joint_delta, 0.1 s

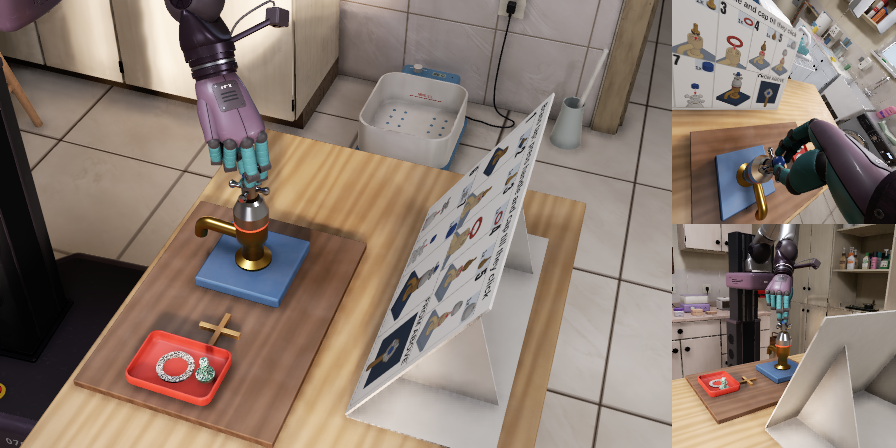R joints 1 46 -27 105 -14 0 48, 537 -242 193, 0 0 -100, 65 -76 0, 10, tips 15 35 123, 24 61 125, 6 59 124, -10 42 56, -22 41 51. Torso joints 863. Camera 860 -1102 946, -17 72 -68, 97 25 2

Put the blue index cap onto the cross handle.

R500508499499502494501490t503516494i498490496m499493496r500501500l500500500
